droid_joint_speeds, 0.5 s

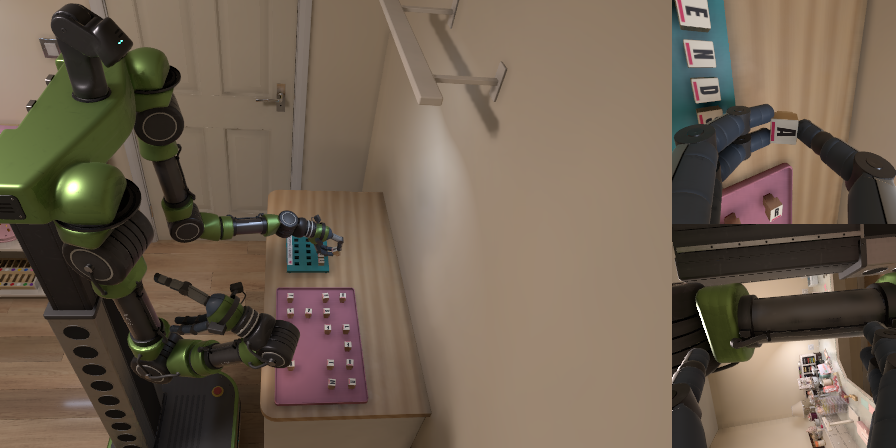R joints 17 0 129 0 108 0, 176 -250 582, -95 29 -11, 10 -4 -99, 126, tips 0 -75 146, 12 74 147, -12 74 147. L joints 19 -2 80 74 -17 92, 598 356 98, 56 12 -82, 83 -10 55, 17, tips 0 17 144, 12 -17 146, -12 -16 146. Torso joints 785. Base. Camera 389 -869 1410, 12 71 -69, 99 -7 10

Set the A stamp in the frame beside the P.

[0.00, 0.00, 0.00, 0.00, 0.00, 0.00, 0.00, 0.000, 0.000, 0.000, 0.000, 0.000, 0.000, 0.000, 0.000, 0.000, 0.31, 0.15, 0.10, -1.12, -0.75, 0.92, 0.98, 0.000, 0.000, 0.000, 0.000, 0.000, 0.000, 0.000, 0.000, 0.000, 0.000, 0.000, 0.000, 0.000]
